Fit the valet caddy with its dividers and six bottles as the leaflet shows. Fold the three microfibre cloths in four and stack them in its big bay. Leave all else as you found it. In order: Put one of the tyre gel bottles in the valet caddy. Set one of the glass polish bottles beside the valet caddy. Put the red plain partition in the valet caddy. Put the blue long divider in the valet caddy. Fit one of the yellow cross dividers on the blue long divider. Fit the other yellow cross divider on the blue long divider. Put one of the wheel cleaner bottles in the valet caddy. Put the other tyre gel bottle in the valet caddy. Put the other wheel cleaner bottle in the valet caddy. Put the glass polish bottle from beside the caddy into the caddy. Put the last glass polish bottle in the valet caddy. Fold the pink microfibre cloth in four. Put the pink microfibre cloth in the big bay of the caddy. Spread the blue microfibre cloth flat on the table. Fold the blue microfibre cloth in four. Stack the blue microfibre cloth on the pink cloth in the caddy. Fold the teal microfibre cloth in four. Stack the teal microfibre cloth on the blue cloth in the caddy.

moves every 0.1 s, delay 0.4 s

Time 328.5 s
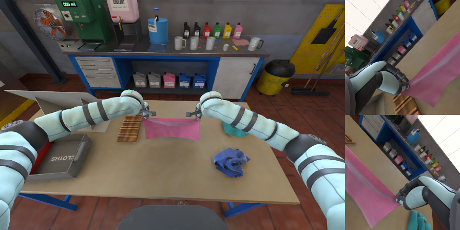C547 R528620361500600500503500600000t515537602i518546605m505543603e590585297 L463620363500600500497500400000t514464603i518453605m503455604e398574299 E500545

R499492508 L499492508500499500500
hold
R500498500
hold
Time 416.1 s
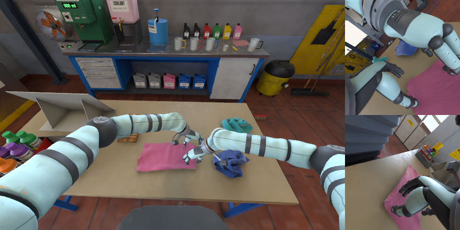C546 R520654319500600500400500496035t512516604i518563605m503563605e602586287 L522654342500600499400500496066t512500604i518421605m503421605e443581308 E500545

hold
hold
hold
hold
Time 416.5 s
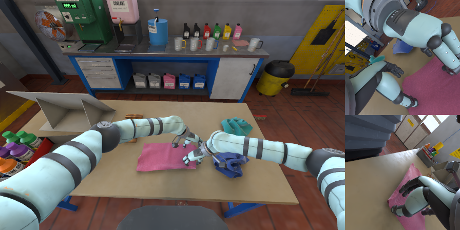C546 R520658319500600500400500496035t512516604i518563605m503563605e601588287 L522658342500600500400500496066t513500604i518421605m503421605e445583306 E500545

R498498499 L498497500
Re498497503
hold
R499498499
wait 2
R499499499 L499499499
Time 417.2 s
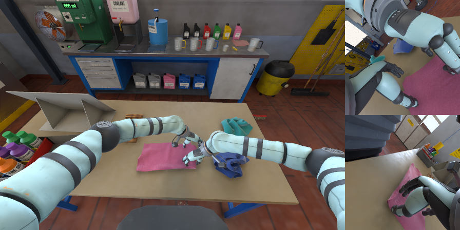C546 R520658319500600500400500496035t512516604i518563605m503563605e601587287 L522658343500600500400500496066t512500604i518421605m503421605e444583307 E500545

R499501499 L499500499
R499501499
R499501499 L499499499
R499501499 L499500499
hold
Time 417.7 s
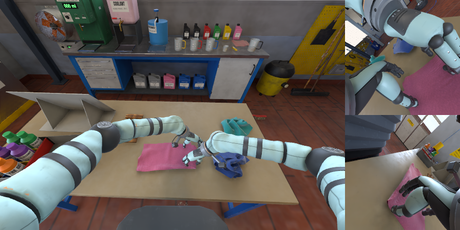C546 R520658319500600500400500496035t512516604i518563605m503563605e601587287 L522658343500600500400500496066t513500604i518421605m503421605e445583306 E500545

L499499498
R499499499 L499499498
R499500499 L499500499
L499500499
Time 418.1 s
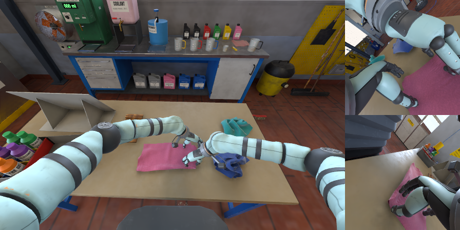C546 R520659319500600500400500496035t512516604i518563605m503563605e601588287 L522659343500600500400500496066t513500604i518421605m503421605e445584306 E500545

R500500499
L499499498t500499500i500501500
R499500499 L498500498t500493501i500505501m500502500
L497500499t500497500i500503500
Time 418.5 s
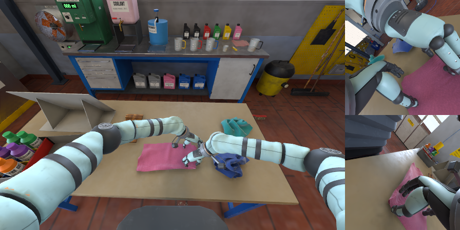C546 R520660319500600500400500496035t512516604i518563605m503563605e600588287 L522659343500600500400500496066t513500604i518421605m503421605e445584306 E500545

L496499499t500495500i500503500
R499500499 L496498499t501484500i499510500m500506500
L496498499t500498500i500503500m500505500
L496498499t500494500i500504500m500503500
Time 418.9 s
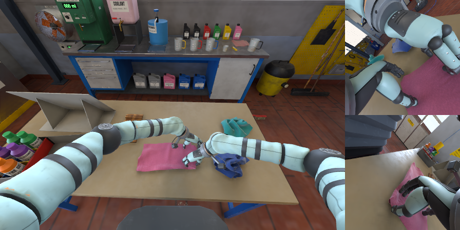C546 R520660319500600500400500496035t512516604i518563605m503563605e600589287 L522660343500600500400500496060t513497605i518424606m503423605e445585306 E500545

R499500499 L496499498t501484497i500512498m500508499
L497500498t500499500i500503500m500505500
L497499499t500499500i500502500m500502500
R500500499m500501500 L497499499t499506500m500503500
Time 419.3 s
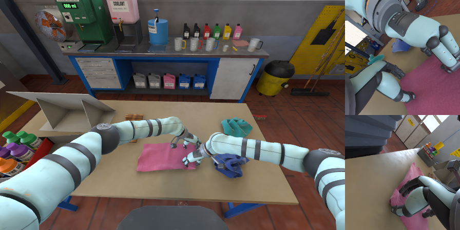C546 R520661319500600500400500496035t512516604i518563605m503563605e600589287 L520660343500600500400500496048t513490605i518430606m503427605e444585306 E500545

L496500499m500503500
R499500499 L496500499t500499500i500503500m500502500
R498500499t501508499i500495499m500497499 L497499499t500499500i500501500
R497500499t502517497i500489498m500494499 L497500499t501485497i500509498m500504499
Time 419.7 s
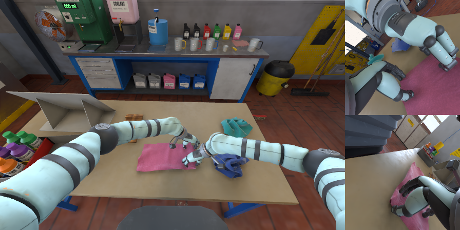C546 R520661319500600500400500496035t512516604i518563605m504563605e600589287 L519660343500600500400500496038t513484605i518435605m503432605e443585306 E500545

R497501499t503528491i499481495m500490498 L496501499t502472492i500518496m500509498
R497500499t504533485i499477492m500487496 L496501499t504464485i499524492m501513496
R497500498t503525488i499481493m500489497 L496501498t503472487i499520493m501513497
R497500498t502517492 L496501499t502482491i499515494m500510498
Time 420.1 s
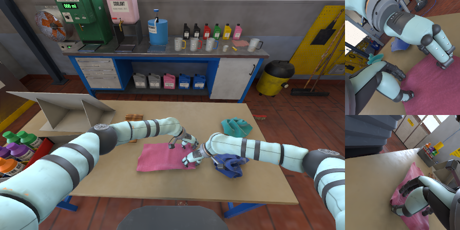C546 R520661319499600500400499496030t513519604i518561605m504562605e600589287 L518661343500600500400500496036t513484604i518437605m503434605e442585306 E500545

R497500498t502515493i500485495 L496501499i500516494m500507499
R496500499t502516492i501484494m501493498 L496501499t503482491i500517493m500507498
R496501499i501483494 L496502500i500519493m500508498
R497501499t502520490i500481492m501491497 L496502500t503481490i500520492m500509497
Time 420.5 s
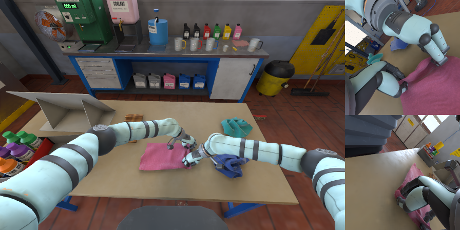C546 R519662319499600500400499496001t514537600i516551603m503551603e599590287 L517662343500600500400500496001t514462599i516450603m504447603e441586306 E500545

R497502499t502522488i499480491m500491496 L495501500t503480489i500521491m500509497
R497502499t502523487i498479490m500490496 L495502498t501478487i496521490m501509496
R497501498t502524486 L495502499t502478487i497522490m501510496
R496501499t502525486i498478490m500490496 L495501500t503478487
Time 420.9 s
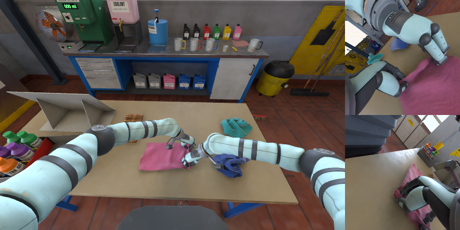C546 R518661320499600500400499496001t515537600i518550604m504550603e598590288 L516662343500600500400500496000t515461599i519450604m503448603e440586306 E500545

R496501499m500490495 L495501500
R496502499t502526485m500489495 L496501500t503477487i499523489
R497502499i499477489 L497501500t503477486m500510496
hold
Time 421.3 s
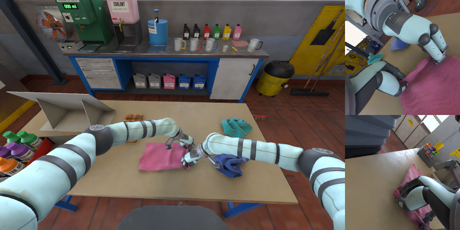C546 R517661320499600500400499496001t515537601i519550604m504549604e598590289 L515661343500600500400500496000t514461600i517450604m504450604e438586306 E500545

R499501499 Lt502476485i498524488
Rt503527484
hold
Ri500476488
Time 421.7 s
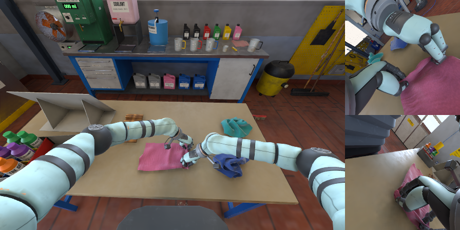C546 R516661319499600500400499496000t515536601i517550605m504549604e597590289 L514661343500600500400500496000t515461600i519450605m504450604e438586306 E500545

Rm500489495
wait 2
R499495499 L498495499
R498488499m500489494 L498488499500499500500
R497480499500499500500 L498481500m501510495
R498475498m500489494 L498476499500499500500
R497473497500499499500 L497473498
R495473497 L496471498501499500500
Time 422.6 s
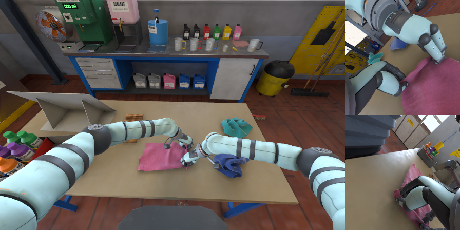C546 R516661319500600500400500496000t515537601i517550605m504548605e597590289 L514661343500600500400500496000t515461600i517450605m503450604e437585307 E500545

R493473498 L494471498
R492473498499499500500t503527483 L492472499i499524488
R491474498 L491473499e489479505
R489474497 L490473498
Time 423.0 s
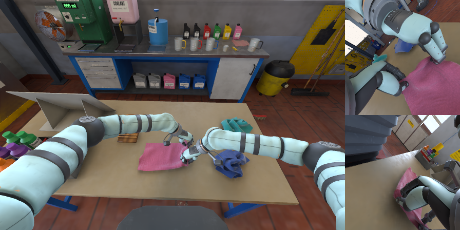C546 R515649319500600500400500494000t515537601i517551605m504548604e600583291 L513650342500600500400500494000t515461600i518450605m505450604e431576310 E500545

R489474497 L489473498t503475485
R490474497 L489473498
R490475497 L489473498m499511495
R489474497 L490473498i499525488
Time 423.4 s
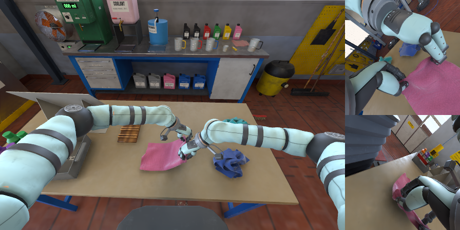C546 R511638318500600500400500493000t515537601i517551605m504548604e599577295 L510639342500600501400500494000t515461600i517450605m505451604e425567312 E500545

R489474498 L490473498
R490474498 L489473498t503474484i499526487
R490474497 L490473498m502511495
R490474497 L490473498
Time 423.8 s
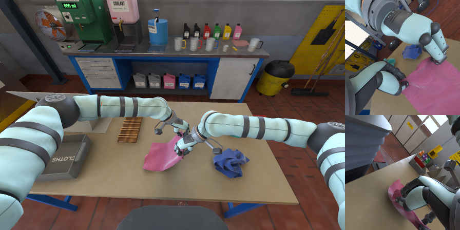C546 R507627318500600500400500494000t515537601i517551605m504548604e597571299 L505627341500600501400500494000t515461601i517450605m503450604e419559312 E500545

R490474497 L490473498
R490474497 L491473497m500512494e491483497
R491474497 L491472498e493481497
R491474497 L491473498
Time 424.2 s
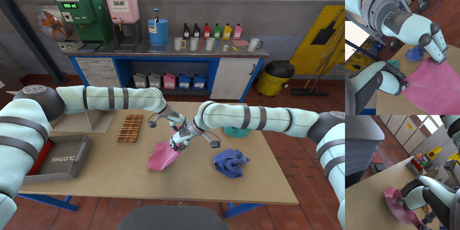C546 R503617317500600499400500494000t515537601i517551605m504548604e595566301 L501618341500600501400500494000t514461601i517450606m503451605e415554311 E500545

R491473497 L492472497
R492474497 L492473497
R492473497 L492472498
R492474497 L493473497
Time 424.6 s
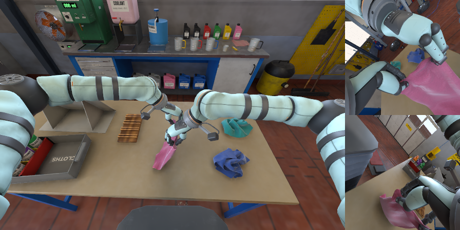C546 R498605317500600500400500493000t515537601i517551605m504548604e592557305 L497605340500600501400500494000t515461601i517450606m503451605e409544309 E500545

R493476497 L493475497
R495479498 L494478498
R496483498 L496482498
R497488498 L497487498
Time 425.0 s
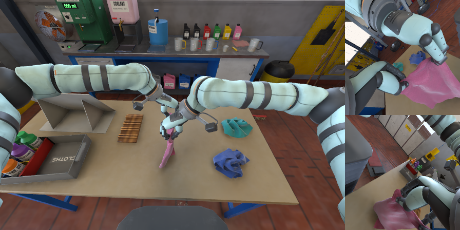C546 R495595316500600500400500493000t515537601i517551605m504548604e590551306 L494595339500600501400500494000t514461601i517450606m503451605e406540307 E500545

R498493498
L500497499
hold
R501499499
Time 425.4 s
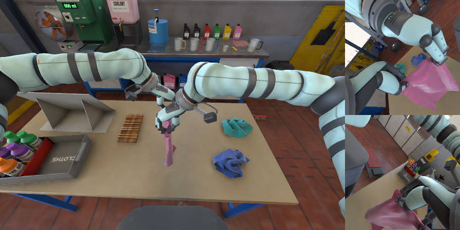C546 R493586315500600499400500493000t515537601i517551605m504548604e587545308 L491586339500600501400500494000t514461601i517450606m503451605e404535305 E500545

hold
hold
hold
hold
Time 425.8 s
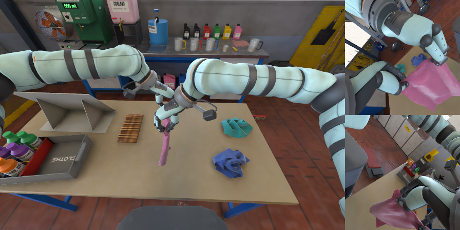C546 R492585315500600499400500493000t515537601i517551605m504548604e587544308 L491585339500600500400500494000t514461601i517450606m503451605e404535305 E500545

hold
R501499498 L501499499
hold
hold
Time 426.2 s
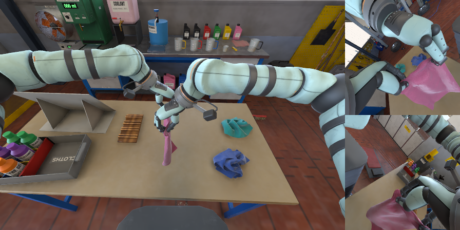C546 R492585315500600499400500493000t515537601i517551605m504548604e587544308 L491585339500600500400500494000t514461601i517450606m503451605e403535305 E500545

R500499499
hold
hold
hold
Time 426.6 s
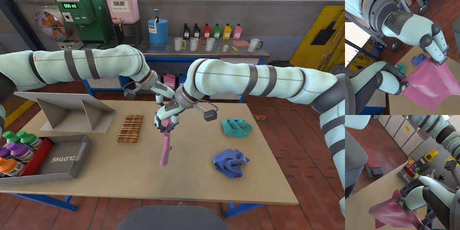C546 R492585315500600499400500493000t515537601i517551605m504548604e587545308 L491585339500600500400500494000t514461601i517450606m503451605e404535305 E500545

hold
hold
hold
hold
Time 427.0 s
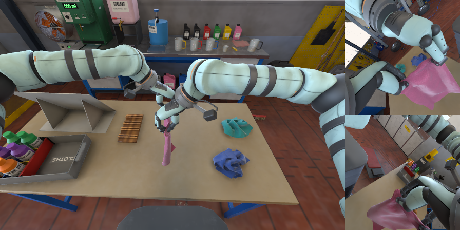C546 R492585315500600499400500493000t515537601i517551605m504548604e587545308 L491585339500600500400500494000t514461601i517450606m503451605e404535305 E500545

hold
B500502500
B500510500
B500520500
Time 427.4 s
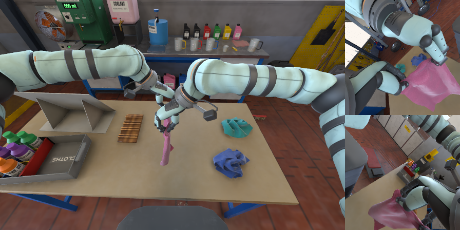C546 R492585315500600499400500493000t515537601i517551605m504548604e587545308 L491585339500600500400500494000t514461601i517450606m503451605e404535305 E500545

L495499499500500500500 B500530499
B501540499
B501548500
B501555500
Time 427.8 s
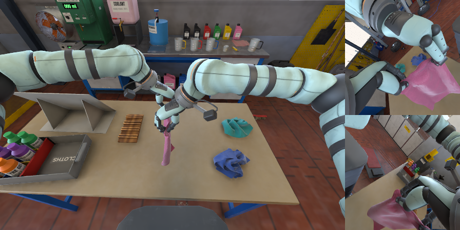C546 R492585315500600499400500493000t515537601i517551605m504548604e585545308 L491585339500600500400500494000t514461601i517450606m503451605e402535305 E500545

B500560499
B500563499
B501565500
B501565500
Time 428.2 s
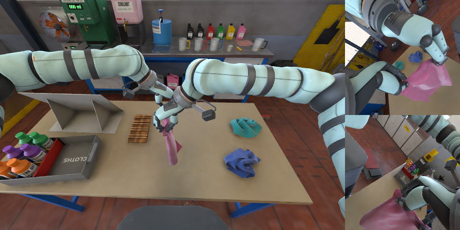C546 R491585315500600499400500493000t515537601i517551605m504548604e585544308 L490585339500600500400500494000t514461601i517450606m503451605e402535305 E500545

B501563499
B501560499
B501556499
B500549500
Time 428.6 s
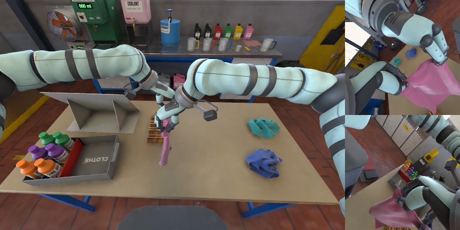C546 R492585315500600500400500493000t515537601i517551605m504548604e583545308 L491585339500600500400500494000t514461601i517450606m503451605e400535305 E500545

B500541500
B500532500
B500522499
B500511500
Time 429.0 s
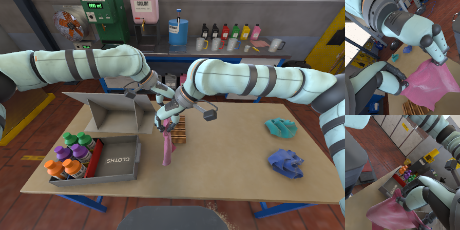C546 R493585315501600499400501493000t515537601i517551605m504548604e588545307 L491585339500600500400500494000t514461601i517450606m503451605e405535305 E500545

hold
hold
hold
hold
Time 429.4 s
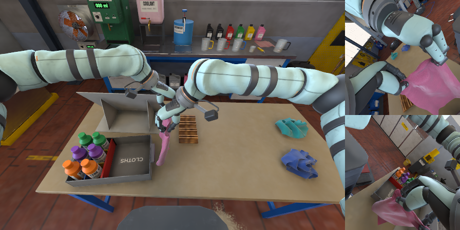C546 R493585315501600499400501493000t515537601i517551605m504548604e590545307 L492585339500600500400500494000t514461601i517450606m503451605e407535305 E500545

hold
hold
hold
hold
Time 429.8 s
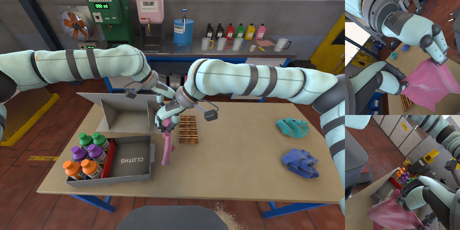C546 R492585315500600499400500493000t515537601i517551605m504548604e586545308 L491585339500600500400500494000t514461601i517450606m503451605e403535305 E500545

hold
hold
hold
hold
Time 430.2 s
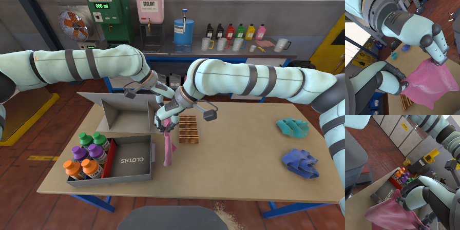C546 R492585315500600499400500493000t515537601i517551605m504548604e588545308 L491585339500600500400500494000t514461601i517450606m503451605e404535305 E500545

hold
hold
hold
hold
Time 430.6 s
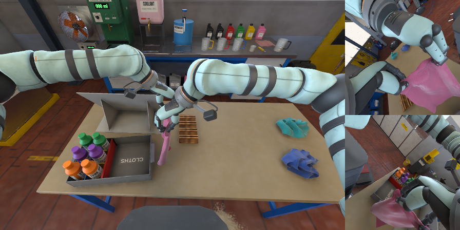C546 R492585315500600499400500493000t515537601i517551605m504548604e587545308 L491585339500600500400500494000t514461601i517450606m503451605e404535305 E500545

hold
hold
hold
hold
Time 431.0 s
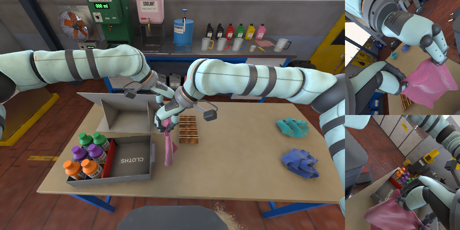C546 R492585315500600499400500493000t515537601i517551605m504548604e587545308 L491585339500600500400500494000t514461601i517450606m503451605e404535305 E500545

hold
hold
hold
hold
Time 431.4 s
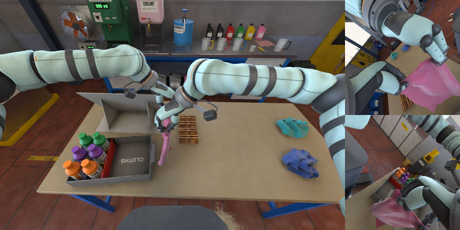C546 R492585315500600499400500493000t515537601i517551605m504548604e587545308 L491585339500600500400500494000t514461601i517450606m503451605e404535305 E500545

hold
hold
hold
hold
